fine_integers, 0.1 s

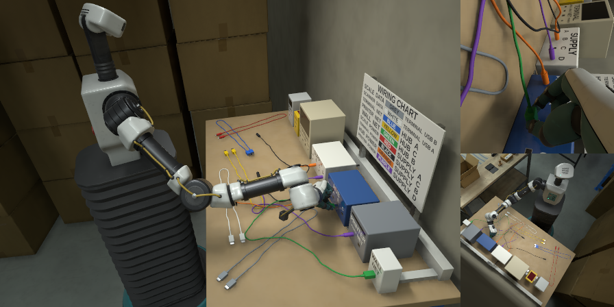R 594 -471 886, 66 -17 -73, 31 95 6, 0, tips 15 37 124, 17 58 126, 6 45 62, -10 43 55, -22 41 51. Base. Camera 50 -1154 1658, 25 81 -53, 93 -35 -10
59426,-47053,88576,4018,23571,-818,0,1458,3653,12373,1679,5825,12575,615,4474,6247,-1011,4311,5529,-2184,4147,5081,0,0,0

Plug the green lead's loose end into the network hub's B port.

60107,-47472,88723,3912,23530,-809,0,1975,7057,10670,2320,2328,10589,609,4481,6313,-1075,4371,5524,-2140,4145,5095,-16,12,-3
